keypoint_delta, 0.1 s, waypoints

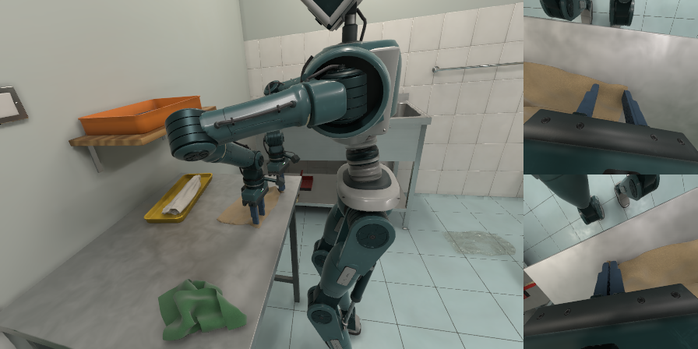R 34 479 886, 6 100 -4, -44 -1 -90, 2. L -59 482 697, 1 100 0, -39 0 -92, 42. Base. Camera 1330, -4 42 91, 99 10 0

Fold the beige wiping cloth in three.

R500500500498501496502501504 L501511498501500499501500499 B500500500
